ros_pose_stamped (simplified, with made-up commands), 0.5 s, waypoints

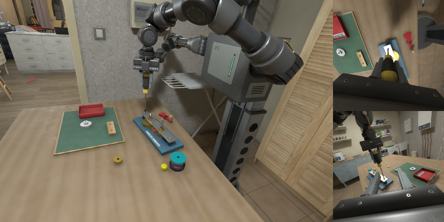R 476 -236 217, 45 89 -4, 89 -45 0, 46. L 509 -22 201, 0 0 -100, -94 35 0, 29. Base. Camera 673 699 462, -32 -82 -47, -94 32 8
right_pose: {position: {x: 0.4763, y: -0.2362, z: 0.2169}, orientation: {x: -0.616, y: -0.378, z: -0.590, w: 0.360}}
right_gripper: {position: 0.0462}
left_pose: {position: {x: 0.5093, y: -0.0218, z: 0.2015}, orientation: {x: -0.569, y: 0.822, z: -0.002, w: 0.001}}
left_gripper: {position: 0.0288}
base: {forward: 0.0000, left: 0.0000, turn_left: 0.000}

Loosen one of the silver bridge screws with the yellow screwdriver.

right_pose: {position: {x: 0.4768, y: -0.2362, z: 0.2162}, orientation: {x: -0.616, y: -0.378, z: -0.590, w: 0.361}}
left_pose: {position: {x: 0.5108, y: -0.0246, z: 0.1974}, orientation: {x: -0.919, y: 0.394, z: 0.002, w: -0.001}}
left_gripper: {position: 0.0005}
